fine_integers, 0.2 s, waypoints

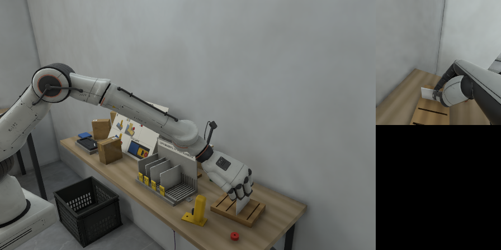R 554 -651 94, 45 -12 -88, -21 -98 3, 0, tips 21 57 176, 24 76 178, 9 61 99, -14 57 88, -30 56 79. Base. Camera -225 -934 643, 79 51 -35, 54 -84 -3
55371,-65106,9391,29596,-3032,7290,0,2146,5671,17592,2352,7598,17798,930,6110,9868,-1358,5699,8812,-2957,5635,7920,0,0,0

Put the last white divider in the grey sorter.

55375,-65110,9414,29595,-3031,7293,46,2237,6757,17244,2518,6540,17434,930,6110,9468,-1458,5799,8412,-2957,5735,7620,0,0,0
